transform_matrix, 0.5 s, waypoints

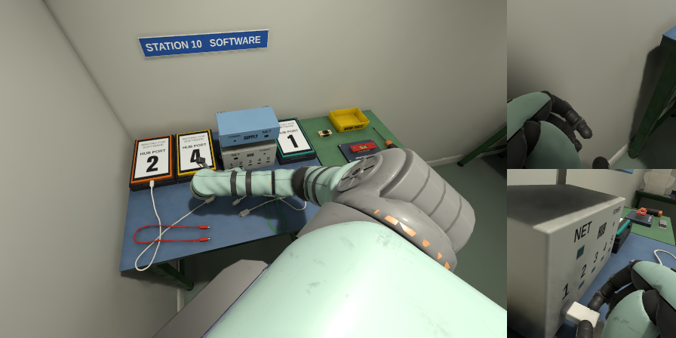R 431 -324 25, 49 -28 -82, -45 -89 4, 5, tips 14 27 91, 15 51 92, 5 38 53. L 173 172 7, 19 -58 -79, -69 -66 31, 14, tips 14 -21 90, 14 -58 91, 5 -37 62. Base. Head -44 51. Camera 64 -52 658, 42 -43 -80, -69 -72 3
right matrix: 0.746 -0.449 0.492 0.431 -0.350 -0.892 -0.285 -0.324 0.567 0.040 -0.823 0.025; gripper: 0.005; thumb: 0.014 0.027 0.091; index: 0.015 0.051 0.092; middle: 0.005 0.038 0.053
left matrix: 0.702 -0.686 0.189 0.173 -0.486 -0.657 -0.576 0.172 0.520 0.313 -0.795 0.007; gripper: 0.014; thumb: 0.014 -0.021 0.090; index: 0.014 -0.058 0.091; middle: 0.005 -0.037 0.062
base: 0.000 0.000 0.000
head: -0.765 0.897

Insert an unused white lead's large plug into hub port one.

right matrix: 0.746 -0.447 0.493 0.441 -0.347 -0.894 -0.285 -0.328 0.568 0.041 -0.822 0.025; gripper: 0.000; thumb: 0.019 0.054 0.072; index: 0.022 0.025 0.070
left matrix: 0.703 -0.686 0.188 0.173 -0.487 -0.657 -0.576 0.173 0.518 0.314 -0.796 0.007; thumb: 0.014 -0.020 0.090; index: 0.014 -0.059 0.091; middle: 0.005 -0.037 0.063
head: -0.763 0.897
